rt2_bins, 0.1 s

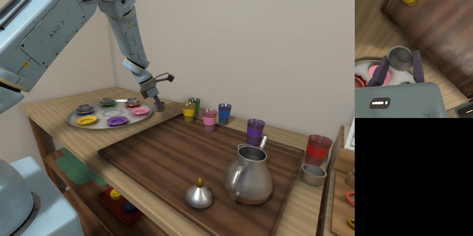R 624 98 94, 35 -25 -90, -57 -82 1, 52. Base. Camera 104 -438 346, 70 60 -39, 65 -76 0

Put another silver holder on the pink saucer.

0 130 147 127 128 127 131 106 128 128 128
